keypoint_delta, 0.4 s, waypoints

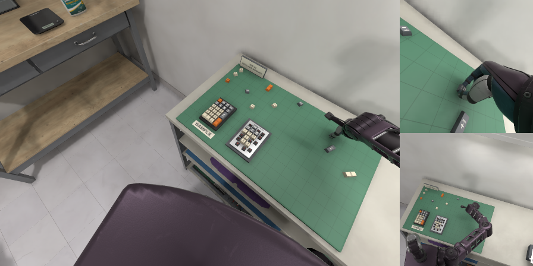R 510 563 286, 0 100 0, 80 0 60, 4, tips 13 27 104, 13 50 105, 5 36 58, -8 33 52, -18 33 47. Base. Camera 588, 0 89 46, 100 0 0

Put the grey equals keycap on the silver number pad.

R460480500507500499493500501t501505498i501495499m500501498r500500499l500501498 B500500500
